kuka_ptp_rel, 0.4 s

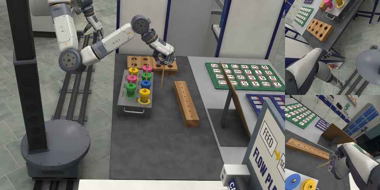R joints 2 42 24 111 31 -84 19, 486 -526 263, 8 -4 -100, 90 -43 9, 0, tips 17 37 106, 19 53 108, 6 45 63, -10 43 56, -22 42 51. L joints 14 36 -61 139 18 -94 37, 267 83 130, -23 18 -96, -78 55 29, 96, tips 15 12 123, 21 -106 124, 4 -106 125, -13 -107 122, -28 -104 102. Torso joints 850. Base. Camera -28 -1654 953, 29 77 -57, 95 -30 7

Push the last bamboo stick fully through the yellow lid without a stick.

R: PTP_REL {A1 -8.71, A2 -2.68, A3 9.10, A4 11.15, A5 2.59, A6 -4.84, A7 0.15}
R: GRIP(0.1)
R: SET_thumb({thumb_x 1.0, thumb_y 3.0, thumb_z -3.0})
R: SET_index({index_x 0.9, index_y -1.0, index_z -3.0})
L: PTP_REL {A1 0.09, A2 -0.08, A3 0.05, A4 -0.14, A5 0.13, A6 -0.01, A7 -0.05}
